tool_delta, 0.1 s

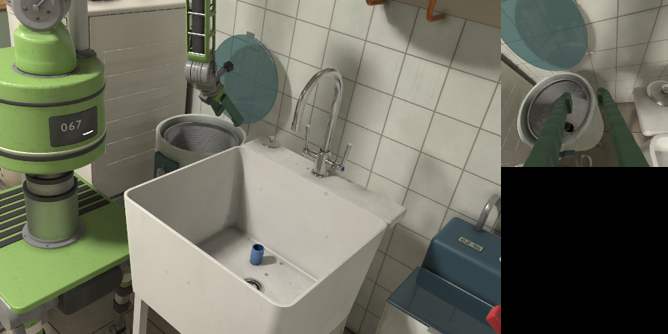R 15 694 1587, 30 68 66, 84 14 -53, 60. Camera 1103, 7 49 87, 99 -13 0

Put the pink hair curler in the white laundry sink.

R488478547507495490500
